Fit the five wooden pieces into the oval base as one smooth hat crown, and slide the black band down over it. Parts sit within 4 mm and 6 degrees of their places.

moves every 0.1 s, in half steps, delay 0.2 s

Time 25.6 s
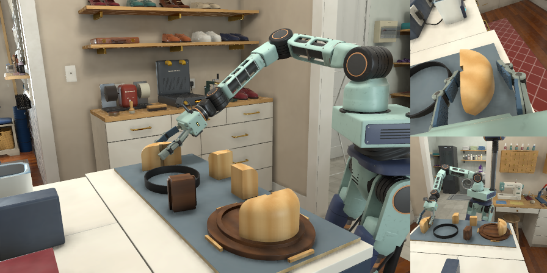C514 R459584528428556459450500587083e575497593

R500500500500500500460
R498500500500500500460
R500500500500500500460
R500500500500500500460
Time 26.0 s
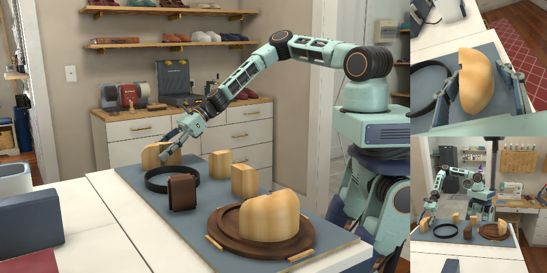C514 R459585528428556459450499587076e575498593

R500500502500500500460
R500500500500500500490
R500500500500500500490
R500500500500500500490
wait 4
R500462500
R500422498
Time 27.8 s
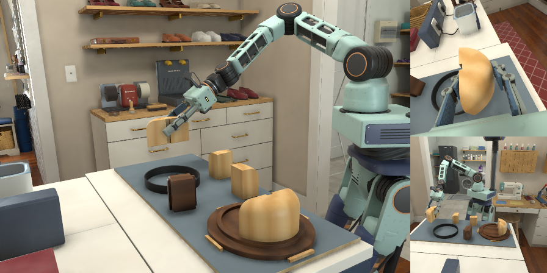C514 R469560512428556460451499587058e579474586

R552498403
R554500403
R554500403
R554500401498498500500
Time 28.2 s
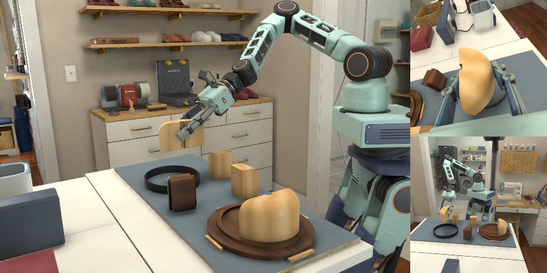C514 R482559491428556460451499587058e574473582

R554498401
R554498401
R554500401
R554500403
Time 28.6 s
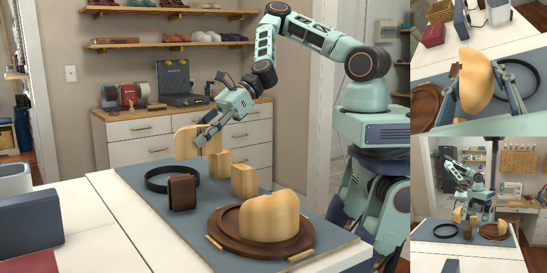C514 R494559469428556459450500587058e563475572

R556502404
R554506407498498498500
R552510407
R551516411
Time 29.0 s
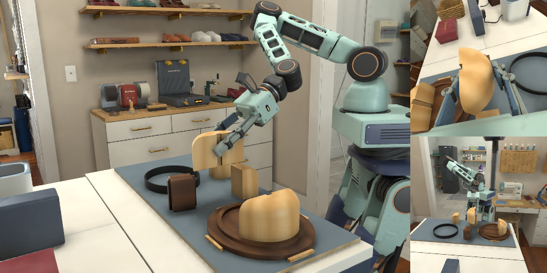C514 R507559449428556459450499587058e551476554

R545530420
R539544431
R523558457
R508562485
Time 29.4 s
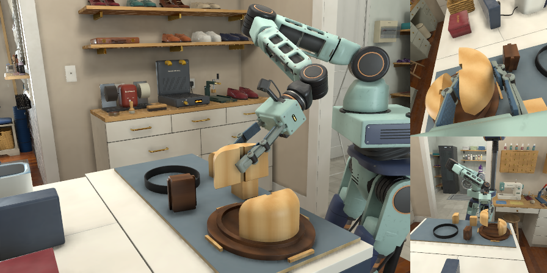C514 R518563430428556459450500586058e542482532

R502542500
hold
hold
hold
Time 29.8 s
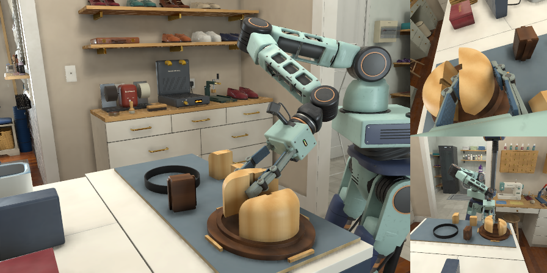C514 R521575424428556458449500586058e538492522

hold
R500498500500502500500
R499504504500502502500
R499514508
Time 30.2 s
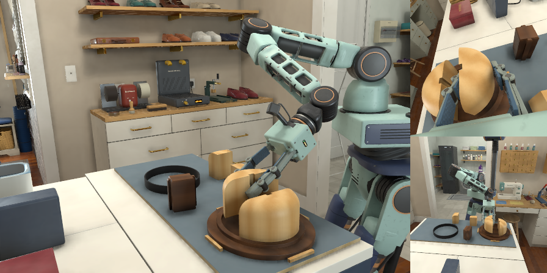C514 R521575424429556458449500586058e538492523

R498522510500498502500
R496528510
R497524508
R497514508502502500500
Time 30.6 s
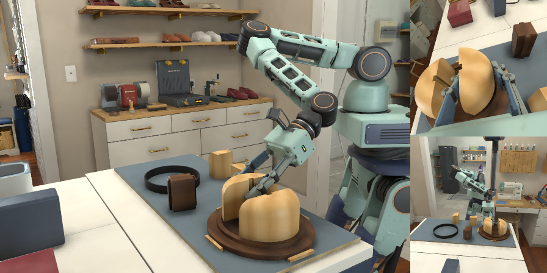C514 R521579426428555458449499586058e537494523

R497504508
hold
R497502506500500500515
hold
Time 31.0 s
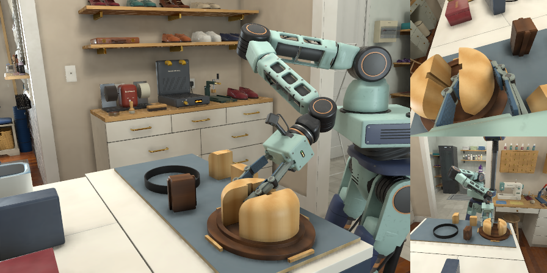C514 R520581427428555458449499586058e537496523

hold
hold
hold
hold
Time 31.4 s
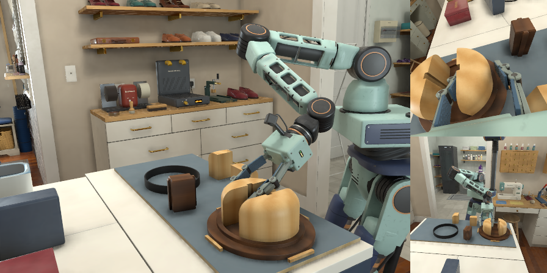C514 R520582427428555458449499586073e537496524

R500464500
R500428500
R502406500
R499402508
R496416538500500498500
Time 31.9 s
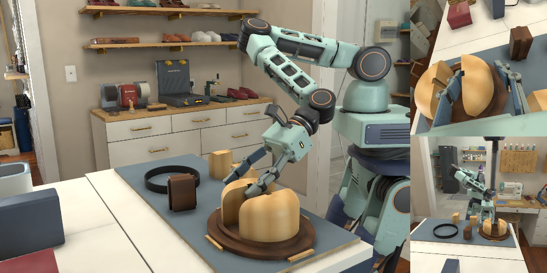C514 R520574427428555458449499586073e539490525

R490440571503498496503e547440595
R487466595505498495500e553456612
R485488605505498495500e560468615
R485500603503496494500
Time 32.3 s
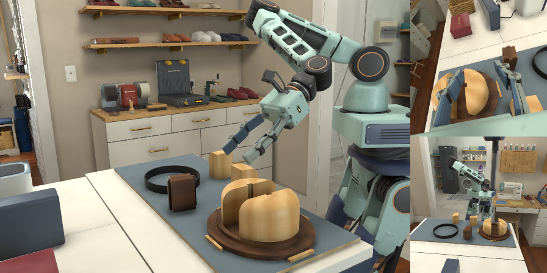C514 R519556435429557459449499586075e547474539

R485506605503496494500
R487510605505498495500
R487512607505498495500
R487514603505498495500
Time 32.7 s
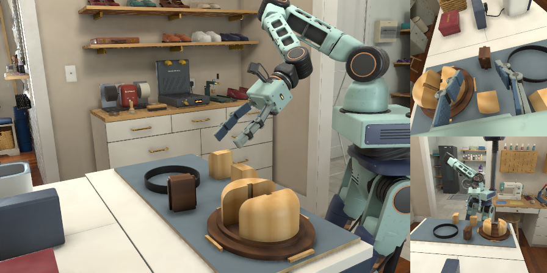C514 R515555458433561459447499585076e562468564

R485516603505498495500
R486518599505498495500
R487520591503498494500
R490532573503500494500
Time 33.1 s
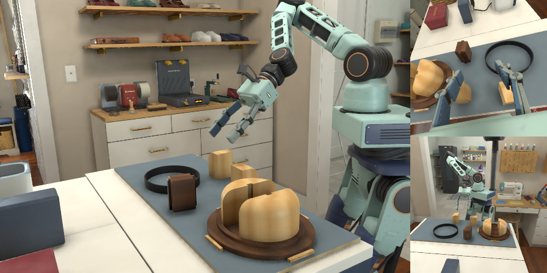C514 R512558481436565459445498584076e580464580

R494540548503500496500
R496528524
R499510508
hold
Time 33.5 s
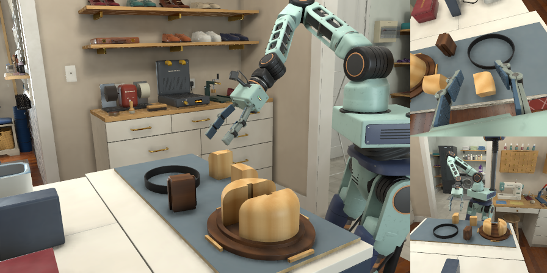C514 R510564496439568460444499583076e589465586

hold
R499522496
R501546494
R499554496498500500500
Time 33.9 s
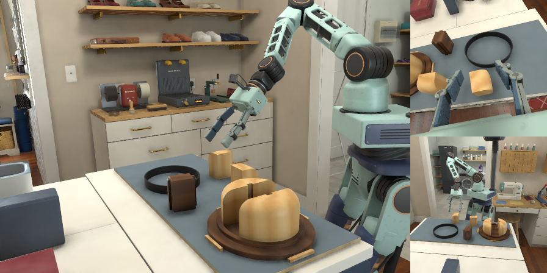C514 R510566497439568460444499583076e589466587

R500548500
R500528502
hold
hold
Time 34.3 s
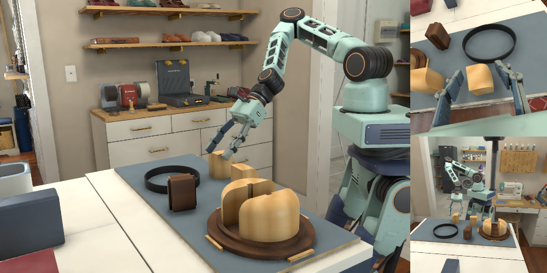C514 R510576496439568459444499583076e583480592

R502498500500500500460
R500500500500500500460
R500500500500500500460
R500500500500500500460
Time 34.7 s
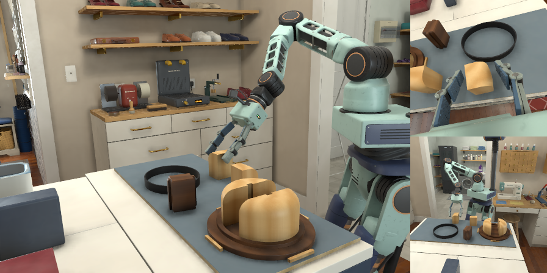C514 R510577496439568459444499583076e583481592

R500500500500500500460
R500500500500500500490
R500500500500500500490
R500500500500500500490
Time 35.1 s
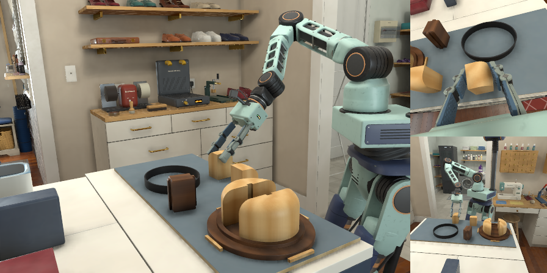C514 R510577496439568459444499583051e583481592

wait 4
R500462500
R501426494500498500500
R505414470502488500500
R503418446500476500500
R501436429500466500500
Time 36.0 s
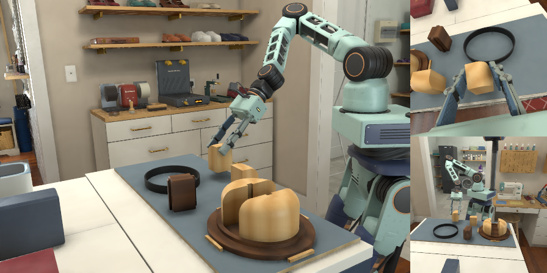C514 R510569496439568459444499583051e587471589

R505456422500462500500
R505472420500462500500
R505478418500462500500
R505482418500462502500
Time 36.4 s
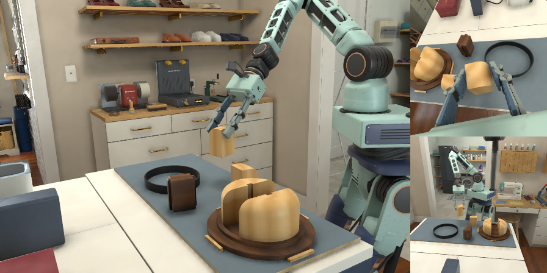C514 R511555482450569447426499568051e589451573

R505484418500462502500
R507488422500464500500
R507492422500462500500
R505492422500462500500
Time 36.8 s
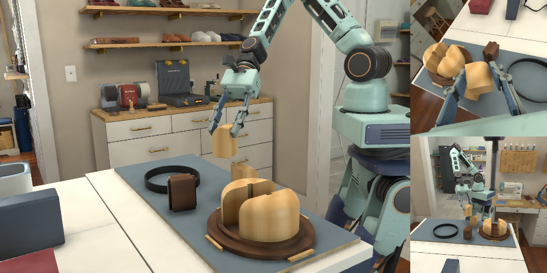C514 R512551464468568435410499543051e582446559

R505492420500464500500
R505492420500464500500e449520451
R505492420500462500500
R504494424500464500500
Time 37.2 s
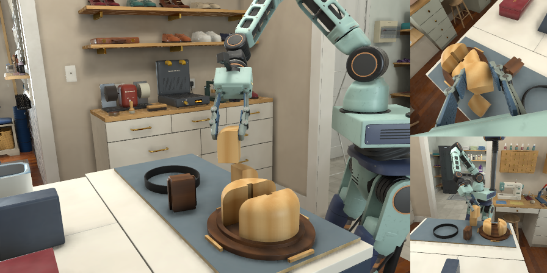C514 R514549447488569428401500516051e572447546

R507494422500464502500
R507494422498464502500
R505496422498464502500
R505498422500464500500
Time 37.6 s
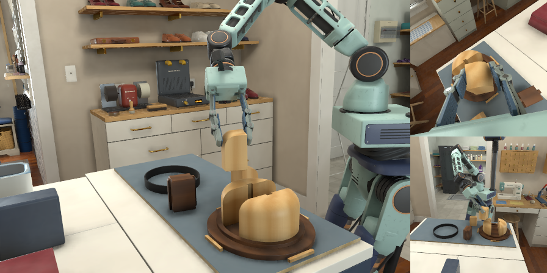C514 R516548430510569428401500486051e561453534

R506502426500466500500
R504516438500472502500
R501528456498480502500
R502520476498490500500
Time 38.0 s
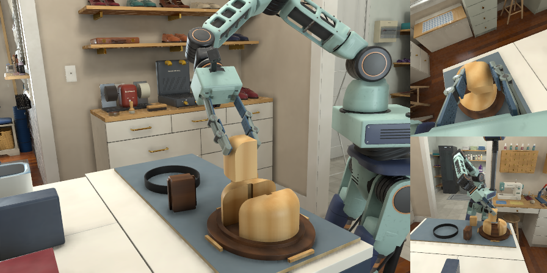C514 R517548412530569434409500459051e551464518

hold
hold
hold
R497508506500498500500e493510507
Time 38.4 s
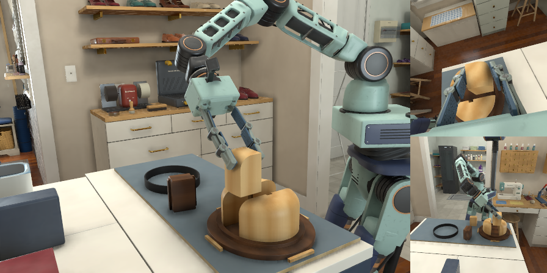C514 R518552406536568437413500450051e547471511

R494516509
R495524507
R497532504
R500548500
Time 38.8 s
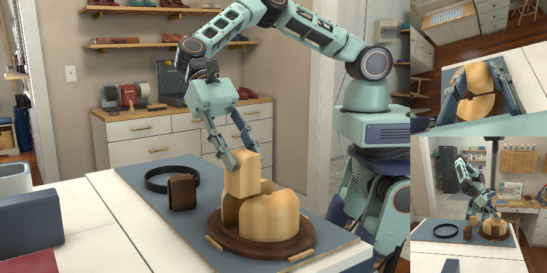C514 R517554407537568437414500450051e546472513

R500562500
R500566500
R498562500
R494544499
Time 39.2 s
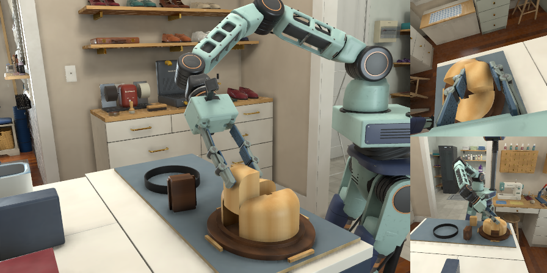C514 R517564408537568437414500449051e543478512

R492526497
R494510497
R496502497500500502515
hold
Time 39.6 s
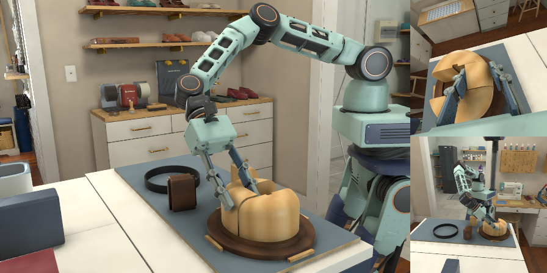C514 R516574407537568437414500449051e541484510

hold
hold
hold
hold
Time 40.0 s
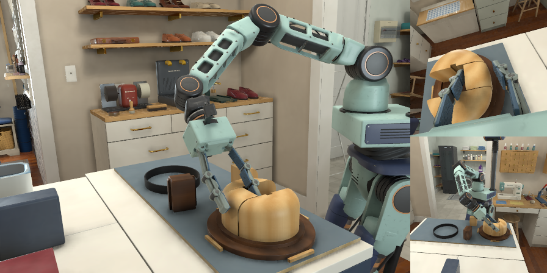C514 R516575407537568437414500449066e541485510

R501464506
R505430519
R512430553500502500500e522444552
R516454586500502498510
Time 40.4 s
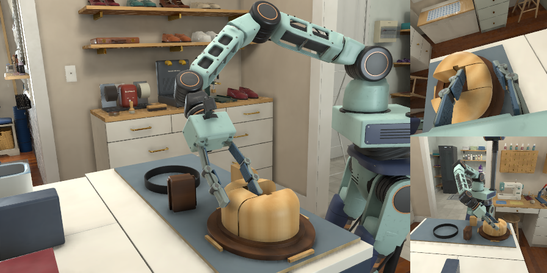C514 R516569408536568437414499450066e541482511

R517472606
R521486609
R522496611500500500500
R521502611
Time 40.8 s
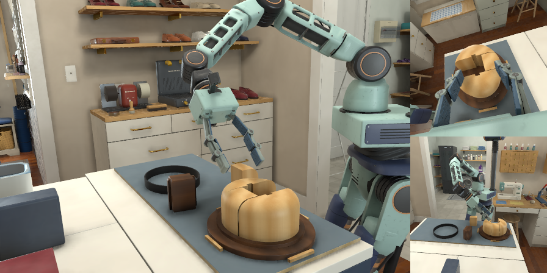C514 R519560427535568436413499451076e547470525

R519506606500500498500e529486572
R518512598500500498500
R515526580500500498500
R511538557500500498500
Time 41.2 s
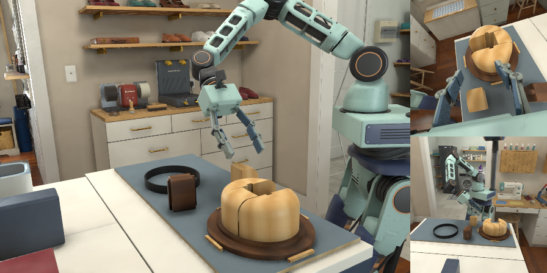C514 R523560451535568435412499452076e554464542

R504528527
hold
hold
R500500500
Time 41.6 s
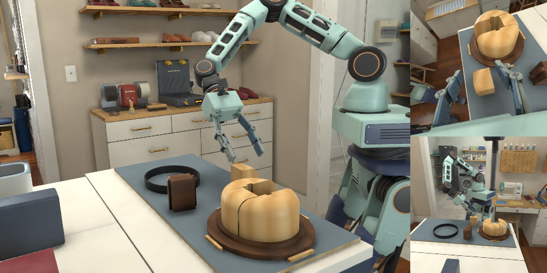C514 R525566461535567435412500453076e556465550

hold
hold
R500522500
R500546500
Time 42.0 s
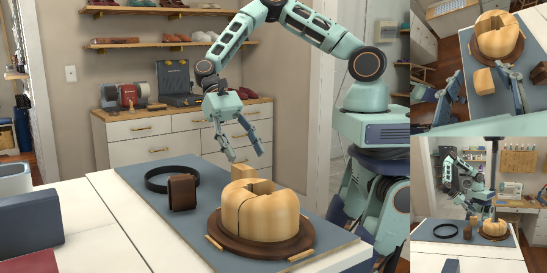C514 R525566461535568435412500452076e556465550

R500554500
R498546500
R500528500
R500510500
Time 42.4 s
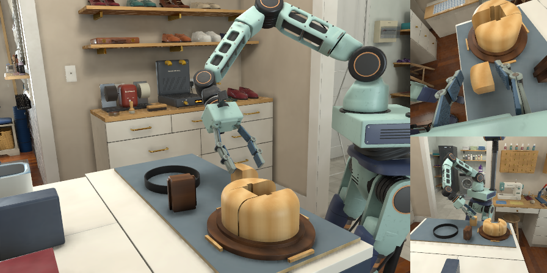C514 R525575461535567435412500452076e553470550

hold
R500498500500502500460
R500500500500502500460
R500500500500500500460
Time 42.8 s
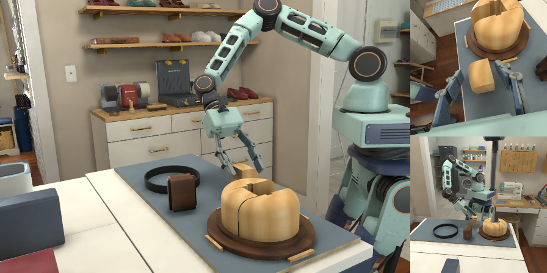C514 R525577461535567435412500452076e551472549

R500500500500500500460
R500500500500500500460
R500500500500500500490
R500500500500500500490
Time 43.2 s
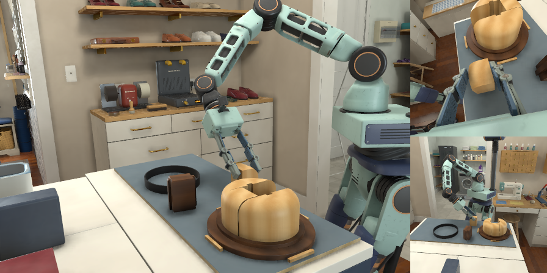C514 R525577461535567435412500453051e551472550

R500500500500500500490
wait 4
R500464498
R501426492
R507406479500498500500e532446489
R514404464e531450485
R517416444e525456472
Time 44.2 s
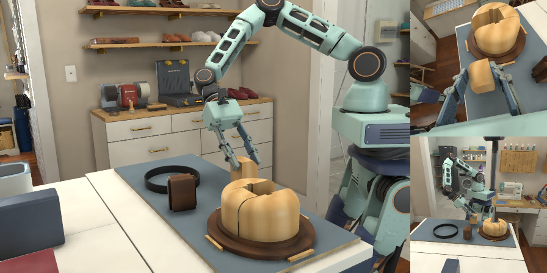C514 R525569460534568435412500453051e555467549

R520430424498498500500e514466462
R525454409e501480456
R526472401500498500500e492492450
R528488401500498500500
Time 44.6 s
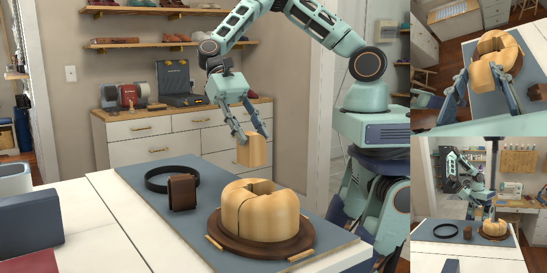C514 R528551449535568435412500452051e560457543

R528498403498498500500
R521516422
R516528442
R507522469
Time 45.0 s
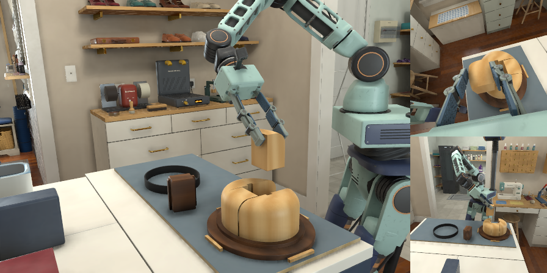C514 R535547427537568436413500450051e558456531

R501508492500500500500
hold
hold
R499510504500500502500
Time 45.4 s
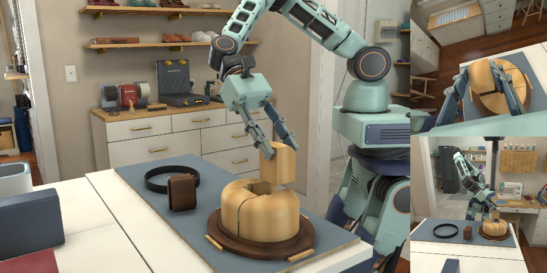C514 R537552419537567436413500450051e555459526

R499520506
R499530504
R498536502
R498548500
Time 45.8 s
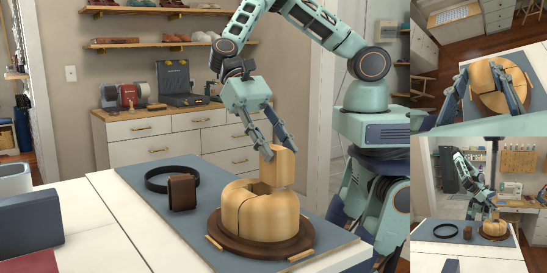C514 R537554420537568436413500450051e554460527

R498560500
R498564500
R500560502
R505542505e485526504
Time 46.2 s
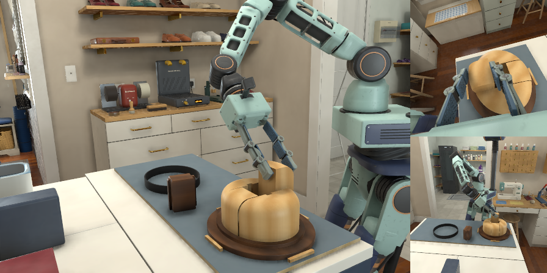C514 R537565420537567436414500450051e549466526

R509522506e495510507
Re500502502
R504502501502500500515
hold
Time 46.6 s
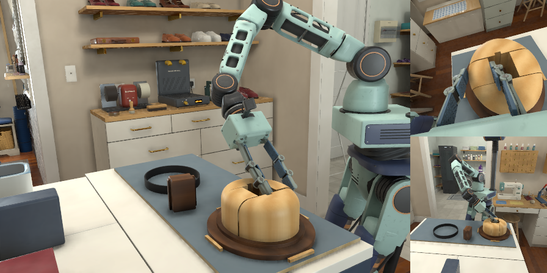C514 R538574420536567436413499450051e546472526

hold
hold
hold
hold
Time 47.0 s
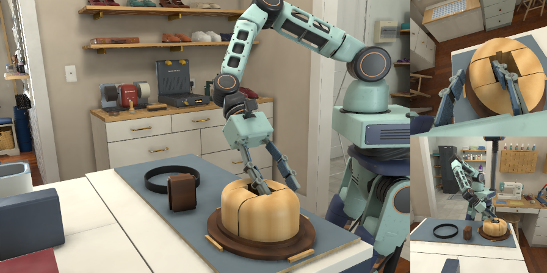C514 R538575421536568436413499450066e546472526

R496466501
R489436506500502500500
R462434522500504500500
R431452535502508500526
R410470542502510498500e499502518
